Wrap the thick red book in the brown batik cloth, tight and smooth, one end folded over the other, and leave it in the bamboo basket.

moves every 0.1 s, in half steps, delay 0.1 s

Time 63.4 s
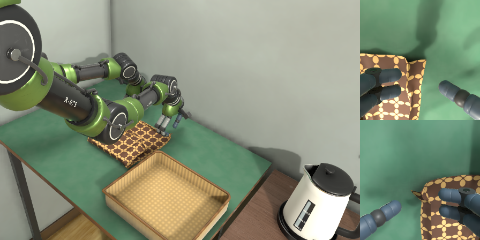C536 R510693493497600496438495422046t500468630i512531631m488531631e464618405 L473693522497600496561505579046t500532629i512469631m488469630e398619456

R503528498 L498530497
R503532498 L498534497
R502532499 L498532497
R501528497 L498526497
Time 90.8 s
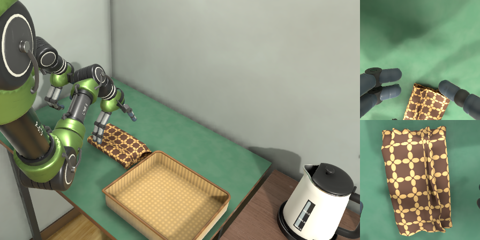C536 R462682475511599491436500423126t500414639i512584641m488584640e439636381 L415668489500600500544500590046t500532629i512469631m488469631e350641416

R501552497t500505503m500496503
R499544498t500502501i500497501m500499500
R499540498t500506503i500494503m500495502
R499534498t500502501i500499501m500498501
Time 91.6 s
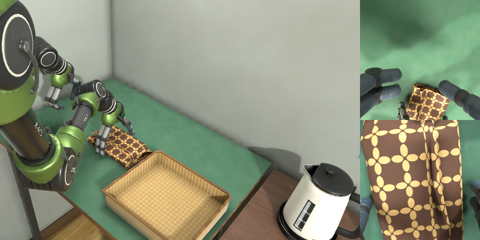C536 R462695475511599491436500423126t500422644i512577645m488578644e439636380 L415668489500600500544500590046t500532629i512469631m488469631e350641416

hold
Rt500502501i500497502m500494502
Rt500511503i500489503m500486503
Ri500488503m500487502
Rt500509502i500490501m500489501
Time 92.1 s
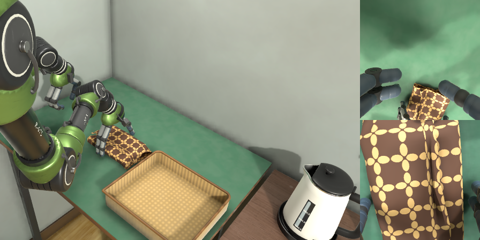C536 R462695475511599491436500423126t500423644i512576645m488573646e439636380 L415668489500600500544500590046t500532629i512469631m488469631e350641416

Rt500513501i500488500m500488500
Rt500512500i500489500m500489500
Rt500512500i500488500m500489500
Rt500505501i500497501m500496501
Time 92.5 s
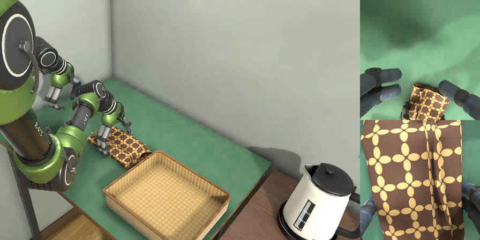C536 R462695475511599491436500423110t500435645i512561647m488562646e439636380 L415668489500600500544500590046t500532629i512469631m488469631e350641416

R501498497t500516503i500488502m500487502
Rt500526503i500481502m500480502
Rt500529502i500477501m500477501
hold
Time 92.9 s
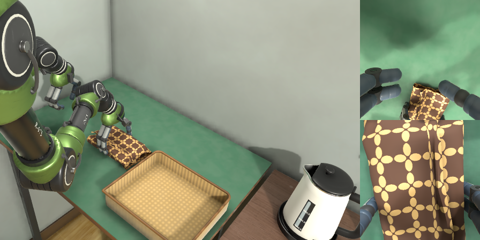C536 R462695475511599491436500423108t500436645i512561647m488561646e439636380 L415668489500600500544500590046t500532629i512469631m488469631e350641416

hold
hold
hold
hold
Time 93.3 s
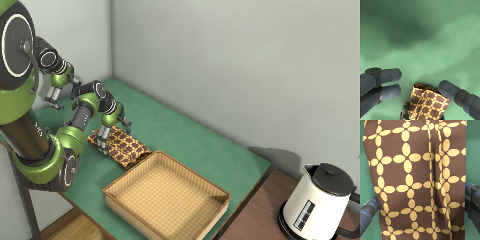C536 R462695475511599491436501423108t500436645i512562646m488561646e439636380 L415668489500600500544500590046t500532629i512469631m488469631e350641416

hold
Ri500476502
hold
hold
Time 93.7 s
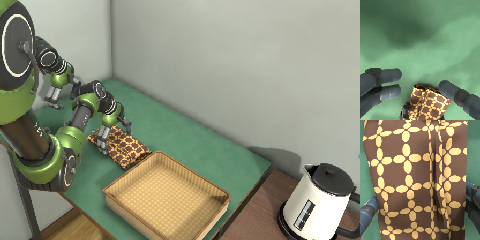C536 R462695475511599491436501423108t500437645i512563646m488561646e439636380 L415668489500600500544500590046t500532629i512469631m488469631e350641416

R503482493
R506464488
R514434481
R519412475 L499498496
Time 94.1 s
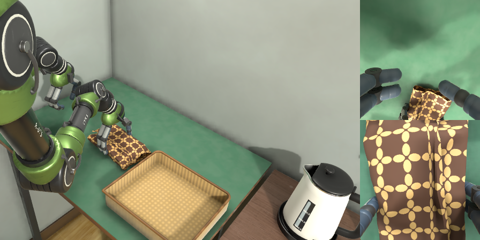C536 R462694474511599491436500423108t500437645i512563646m488560646e439636379 L415668489500600500544500590046t500532629i512469631m488469631e350641416

R525398463
R531396454500502500500
R543408439498506501500
R557424424498510501500
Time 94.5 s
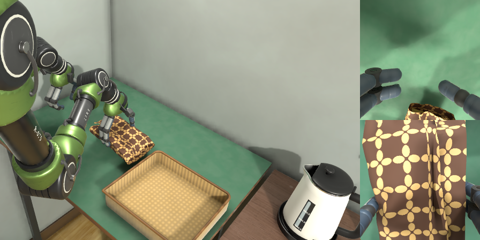C536 R466679470511599492436501423108t500437645i512563646m488560646e440637375 L415668489500600500544500590046t500532629i512469631m488469631e349641416

R569450406498512501500
R577470396500516500500
R581486388499516498500
R582494387499518498500
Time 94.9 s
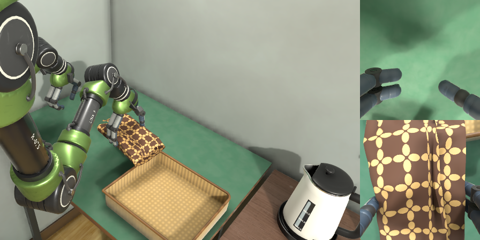C536 R476670456510599491432500427108t500437645i512563646m488560646e441639367 L415668489500600500544500590046t500532629i512469631m488469631e349641416

R582496387499518498500
R582498387499518498500
R582498387499518498500
R582498387499518498500
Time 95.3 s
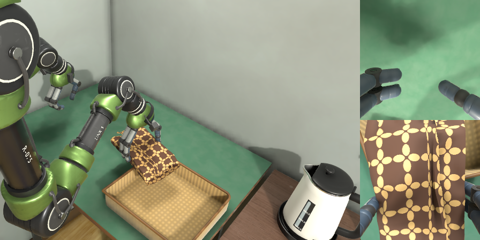C536 R489669438509599490425500434108t500437645i512562646m488560646e440641356 L416668489500600500544500590046t500532629i512469631m488469631e349641416

R580498391499518498500
R577498396499516498500
R563496415499514498500
R547498434499510498500
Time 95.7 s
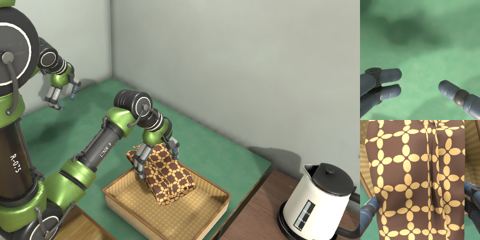C536 R502670421508599489419500442108t500437645i512562646m488561646e437641349 L416668489500600500544500590046t500532629i512469631m488469631e349641416

R527496462500506500500
hold
hold
hold
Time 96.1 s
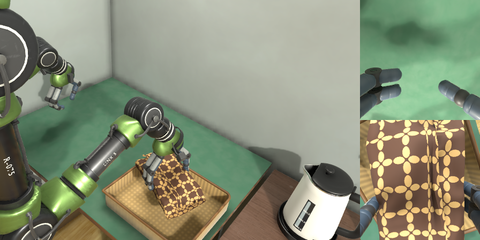C536 R509670412507599489416500445108t500437645i512562646m488561646e436641347 L416668489500600500544500590046t500532629i512469631m488469631e349641416

R499498498499500498500
hold
hold
hold
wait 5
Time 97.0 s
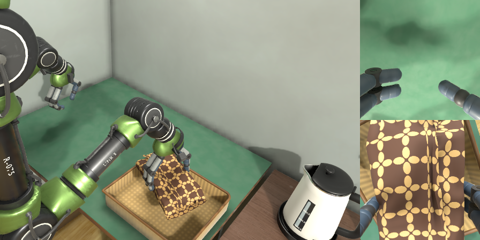C536 R509670412508599488416500445108t500437645i512562646m488561646e436641347 L416668489500600500544500590046t500532629i512469631m488469631e349641416

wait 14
R499514498
R499536498
R499566498
R497588499
R497596499
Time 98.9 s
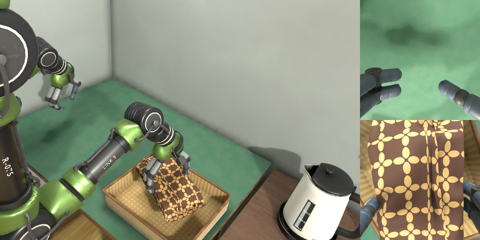C536 R509674412508599488416500445108t500437645i512562646m488560646e435641346 L416668489500600500544500590046t500532629i512469631m488469631e349641416

R497590499
R497576499
R498560497
R498538497
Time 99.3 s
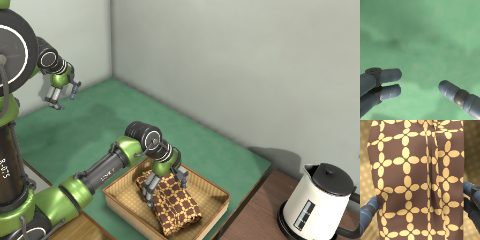C536 R509690412508599488416500445108t500437645i512562646m488561646e433641344 L416668489500600500544500590046t500532629i512469631m488469631e349641416

hold
R499504498
hold
hold
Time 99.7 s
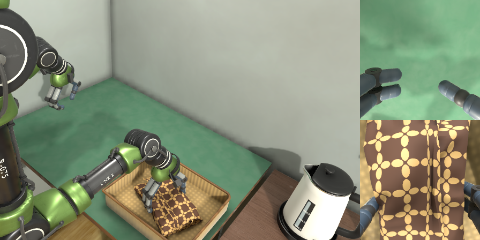C536 R509694412508599488416500445108t500437645i512562646m488560646e433641344 L415668489500600500544500590046t500532629i512469631m488469631e349641416

hold
hold
R499498498
hold
hold
hold
R499498498
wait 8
Rt500525502i500479502m500481502
Rt500510504i500492503m500494503
Rt500493502i500508501m500511501
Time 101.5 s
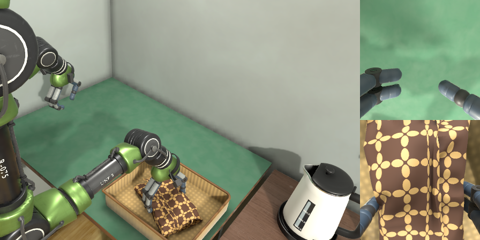C536 R509694412508599488416500445108t500437645i512562646m488561646e433641344 L416668489500600500544500590046t500532629i512469631m488469631e350641416

Rt500487499i500514498m500512499
Rt500483496i500517496m500518496
Rt500489496i500510497m500510497
Rt500495498i500504499
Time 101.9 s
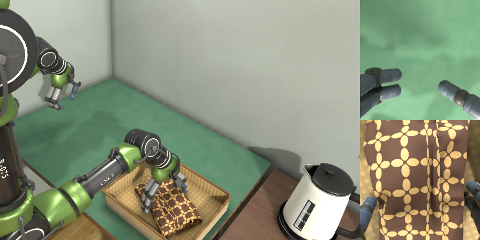C536 R509694412508599488416500445126t500425645i512574645m488573646e433641344 L416668489500600500544500590046t500532629i512469631m488469631e350641416

hold
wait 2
R499484498
R498468501
R498438501
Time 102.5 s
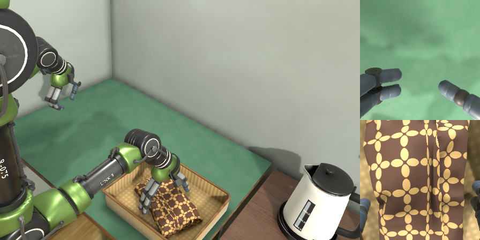C536 R509694412508599488416500445126t500420643i512579644m488578644e433641344 L416668489500600500544500590046t500532629i512469631m488469631e350641416

R496414505
R493394515500504500500
R487386526500506500500
R481388540500508500500
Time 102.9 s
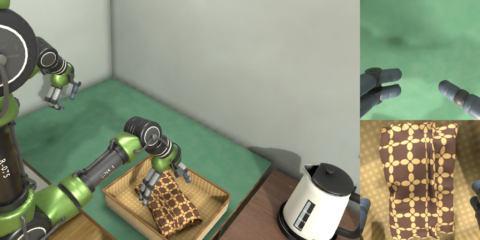C536 R508682413508599488416500446126t500420643i512578644m488578644e434641345 L416668489500600500544500590046t500532629i512469631m488469631e350641416

R477394548498510501500
R477414545499510503500
R481434535
R486460519
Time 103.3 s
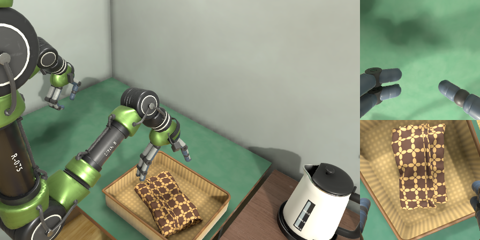C536 R505665420507599488413500450126t500420643i512578644m488578644e440641352 L416668489500600500544500590046t500532629i512469631m488469631e350641416

R493480507500502500500
hold
hold
hold
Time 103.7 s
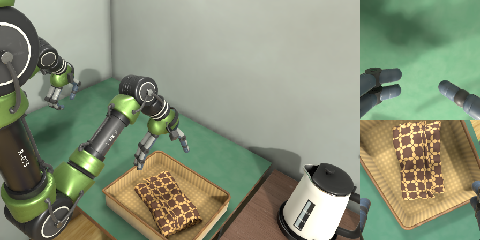C536 R504660423507599488413500451126t500420643i512578644m488578644e441641355 L416668489500600500544500590046t500532629i512469631m488469631e349641416

hold
hold
hold
R500500500
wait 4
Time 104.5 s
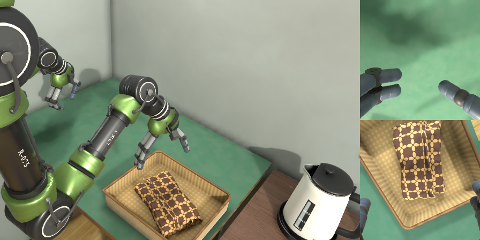C536 R504660423507599488413500452126t500420643i512578644m488578644e442641356 L416668489500600500544500590046t500532629i512469631m488469631e349641416

R497498499
hold
hold
hold
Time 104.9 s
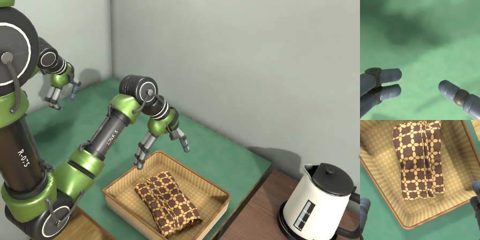C536 R504660423507599488413500452126t500420643i512578644m488578644e442641356 L416668489500600500544500590046t500532629i512469631m488469631e349641416

hold
hold
hold
hold
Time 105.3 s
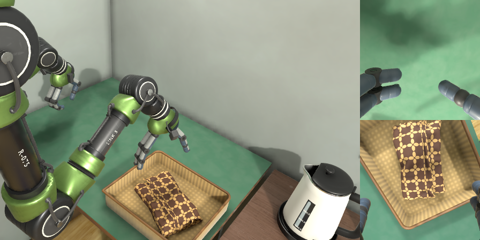C536 R504660423507599488413500452126t500420643i512578644m488578644e442641356 L416668489500600500544500590046t500532629i512469631m488469631e349641416

done
